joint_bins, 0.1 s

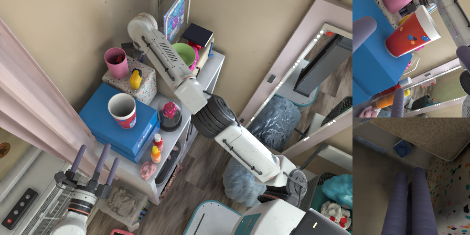R joints 122 -1 -48 41 65 -91 108, 809 -459 160, 22 -14 -97, -91 32 -25, 9. L joints 117 49 74 100 9 -31 0, 658 -8 295, 26 -96 -11, -37 -20 91, 116. Torso joints 824. Camera 375 87 1094, 16 -36 -92, -88 -48 4

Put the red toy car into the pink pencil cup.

128 128 128 129 128 129 128 14 128 128 128 128 128 128 128 255 128
